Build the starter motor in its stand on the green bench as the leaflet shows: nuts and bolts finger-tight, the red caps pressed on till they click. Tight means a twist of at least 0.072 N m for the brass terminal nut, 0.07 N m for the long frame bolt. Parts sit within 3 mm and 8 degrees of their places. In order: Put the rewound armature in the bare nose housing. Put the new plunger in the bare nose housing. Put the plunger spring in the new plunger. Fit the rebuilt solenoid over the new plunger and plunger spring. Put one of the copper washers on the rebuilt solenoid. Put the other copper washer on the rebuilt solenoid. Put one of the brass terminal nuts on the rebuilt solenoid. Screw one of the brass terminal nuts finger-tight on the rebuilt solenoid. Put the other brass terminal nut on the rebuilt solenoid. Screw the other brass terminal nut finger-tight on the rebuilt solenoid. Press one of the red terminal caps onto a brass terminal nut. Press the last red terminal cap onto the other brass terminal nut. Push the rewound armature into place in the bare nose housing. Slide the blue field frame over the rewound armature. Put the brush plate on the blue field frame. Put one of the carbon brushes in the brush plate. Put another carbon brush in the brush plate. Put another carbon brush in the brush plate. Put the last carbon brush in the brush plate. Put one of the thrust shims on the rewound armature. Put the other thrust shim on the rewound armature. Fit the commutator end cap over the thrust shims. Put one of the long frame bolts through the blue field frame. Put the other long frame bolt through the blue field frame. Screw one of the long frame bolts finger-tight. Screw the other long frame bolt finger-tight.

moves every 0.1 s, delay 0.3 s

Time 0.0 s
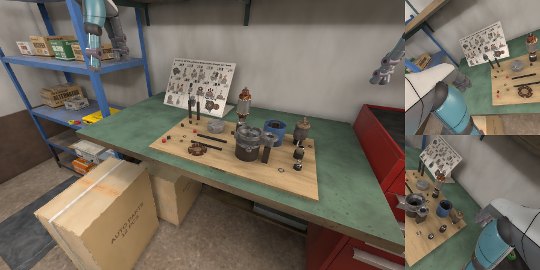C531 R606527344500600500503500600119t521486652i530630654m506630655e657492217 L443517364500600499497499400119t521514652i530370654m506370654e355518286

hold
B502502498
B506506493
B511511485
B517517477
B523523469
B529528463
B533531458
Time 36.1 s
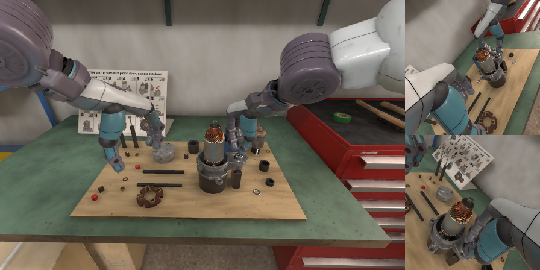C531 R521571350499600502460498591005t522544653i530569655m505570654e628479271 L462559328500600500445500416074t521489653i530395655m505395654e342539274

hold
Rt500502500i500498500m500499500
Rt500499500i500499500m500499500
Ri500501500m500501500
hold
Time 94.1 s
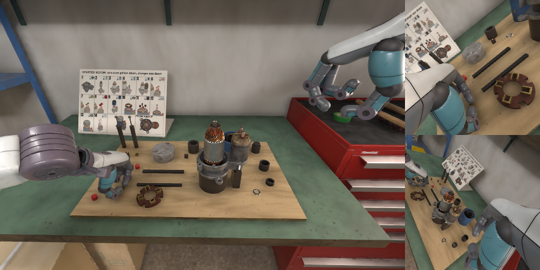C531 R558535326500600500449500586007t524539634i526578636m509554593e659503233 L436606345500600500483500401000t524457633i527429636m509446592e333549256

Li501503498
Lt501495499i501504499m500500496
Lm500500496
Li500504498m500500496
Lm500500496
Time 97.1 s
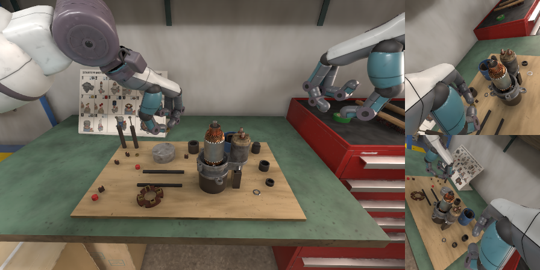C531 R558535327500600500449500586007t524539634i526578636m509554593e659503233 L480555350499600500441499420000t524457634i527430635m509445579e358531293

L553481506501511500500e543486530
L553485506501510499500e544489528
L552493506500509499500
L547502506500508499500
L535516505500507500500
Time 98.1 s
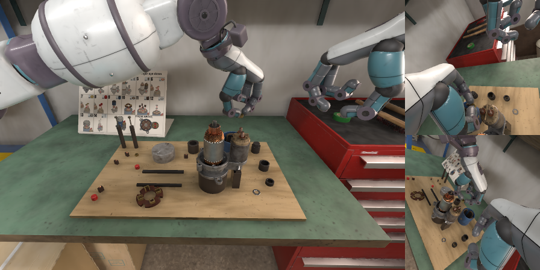C531 R558535326500600500449500586007t524539634i526578636m509554593e659503233 L523552354499600500419499442000t524457634i527430635m509445579e392528317

hold
hold
L500502500
L500503499
L500504499
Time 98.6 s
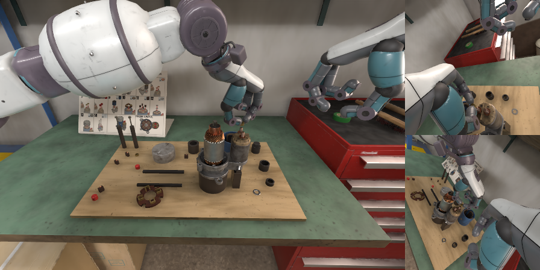C531 R558535326500600500449500586007t524539634i526578636m509554593e659503233 L523555354500600500419500442000t524457634i527430635m509445579e392529317

L500503499
L501503499t500495497m500499499
L501502500
L500502500
hold
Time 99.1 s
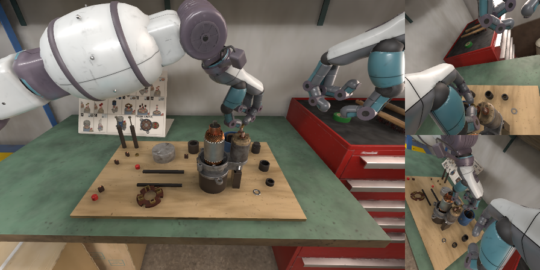C531 R558535326500600500449500586007t524539634i526578636m509554593e659503233 L523557354500600500419500442000t524457634i527430635m509445579e392530317

L500501500
hold
hold
hold
hold
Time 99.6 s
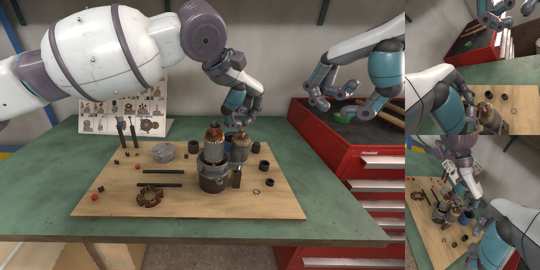C531 R558535326500600500449500586007t524539634i526578636m509554593e659503233 L523558354500600500419500442000t524457633i527429636m509444578e392531317

L499501500
L499502500
L500504500
L500505500
L500505500
L500503500
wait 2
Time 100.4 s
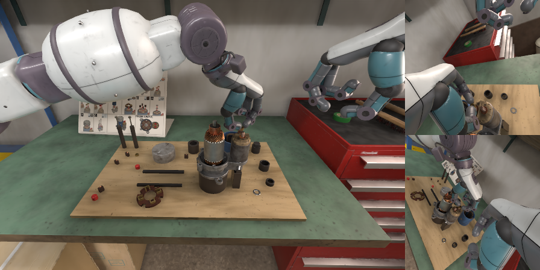C531 R558535326500600500449500586007t524539634i526578636m509554593e659503233 L523559354500600500419500442000t524457633i527429636m509444578e391532317

L500501500499512500500t501493497i501506497m500500501
L501501500499525500500t501492496i502508496
L501501501500532500500
L501502500500532500500t501491496
L501502500500532500500e514514507
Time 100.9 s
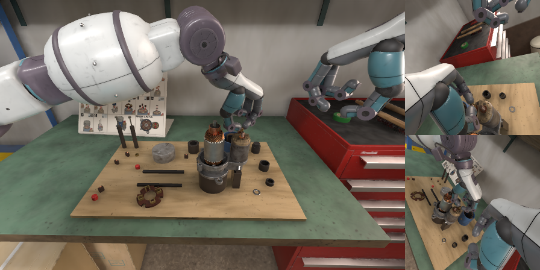C531 R558535326500600500449500586007t524539634i526578636m509554593e659503233 L523560354500600500410500455000t524457633i527429635m509444579e392535318

L501502500499530500500m500500499
L501502500499520501500
hold
hold
L500502500500500500500
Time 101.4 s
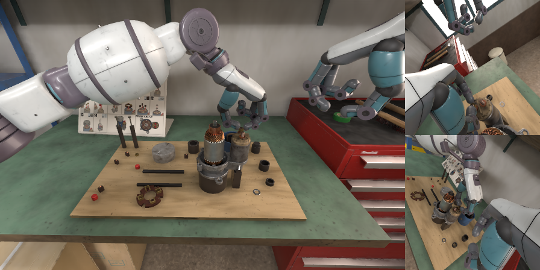C531 R558535326500600500449500586007t524539634i526578636m509554593e659503233 L524559354500600500400500504000t524456633i528429635m509444578e398541321

hold
hold
L501503499499516504500
L502503498499533508500
L503503498498543507500e546500515
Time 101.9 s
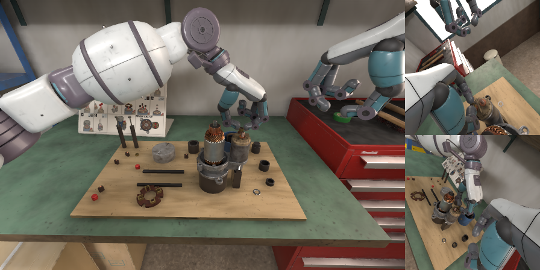C531 R558535326500600500449500586007t524539634i526578636m509554593e659503233 L524559354500600500400500506000t524456633i528429635m509444578e398541321

L503503498498541503500
L501503498498527501500
hold
hold
hold
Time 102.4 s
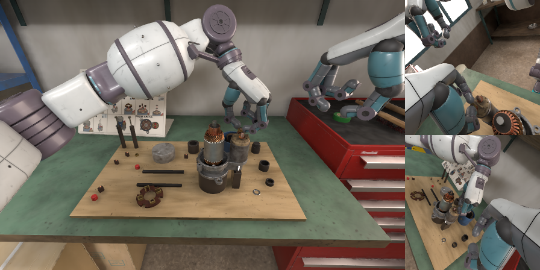C531 R558535326500600500449500586007t524539634i526578636m509554593e659503233 L524560353495600500421496561000t524457633i528430635m509444578e415543326

L499502499500499501500t501495498i500504498
L499502500500495501500t501500500i500501500
L498502500501481501500t500501500i500499500e480496495
L498502501502466500500
L497501501503458500500t500501500i500498500e459490487
L497500501504455499500t500502500i500498500
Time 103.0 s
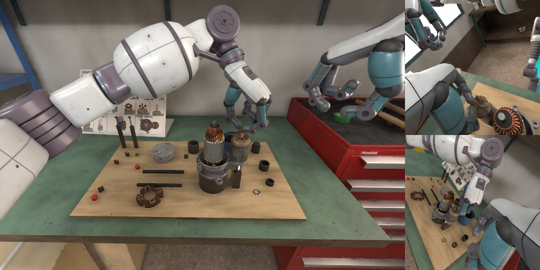C531 R558535326500600500449500586007t524539634i526578636m509554593e659504233 L524560353493600499419495558000t524457633i528430635m509444578e414542326

L498499501504454499500t500503500i500497500
L499500500504453499500t500501500e471478487
L499499500504454499500
L499499500504457498500i499499500m500501506
L499499500503472498500m500501507e493484495
